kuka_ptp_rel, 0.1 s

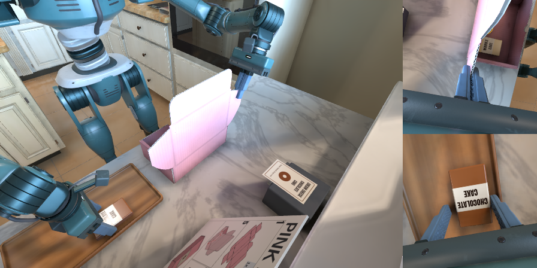R joints 41 40 -46 72 69 -80 -73, 509 -282 24, 0 27 -96, 100 1 1, 68. L joints 55 33 -41 77 76 -96 -59, 544 186 185, 0 -41 -91, -100 0 1, 2. Torso joints 465. Base. Camera 822 -264 511, -50 52 -69, 72 70 1

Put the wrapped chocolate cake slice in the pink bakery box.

R: PTP_REL {A1 -0.03, A2 0.04, A3 0.01, A4 0.05, A5 0.01, A6 0.00, A7 0.01}
R: GRIP(65.5)
L: GRIP(3.9)
